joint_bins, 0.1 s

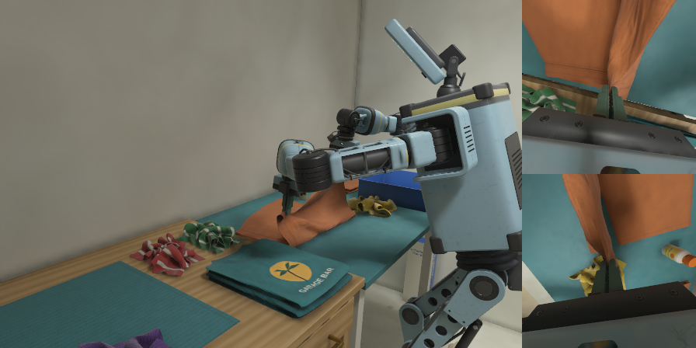R joints 102 29 -79 102 -99 98 -18, 486 -111 1015, 9 -2 -100, 100 0 9, 3. L joints 91 52 -80 105 74 -86 143, 492 270 922, 10 1 -99, -99 -1 -10, 4. Torso joints 466. Base. Camera -267 1381 1381, 60 -76 -24, -78 -62 2

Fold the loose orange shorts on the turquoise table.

128 128 128 129 128 128 128 0 128 128 128 129 128 128 128 0 128 149 128 128
